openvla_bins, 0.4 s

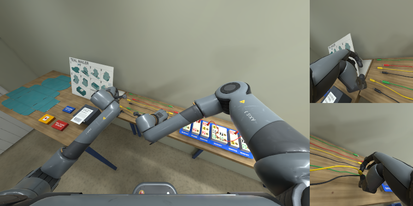R 38 107 678, 12 49 86, 70 -66 28, 0, tips 14 38 108, 25 58 110, 6 45 63, -14 43 56. L -240 -30 662, 3 42 91, 34 85 -40, 11, tips 17 -27 108, 26 -65 109, 6 -44 75, -13 -41 67. Base. Head 0 48. Camera 625, 0 -67 -74

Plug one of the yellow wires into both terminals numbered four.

118 122 127 165 104 196 0 128 128 128 128 128 128 128 128 128 128 128 128 119 132 155 117 118 209 27 128 128 128 128 128 128 128 128 128 128 128 128 128 128 128 128 128
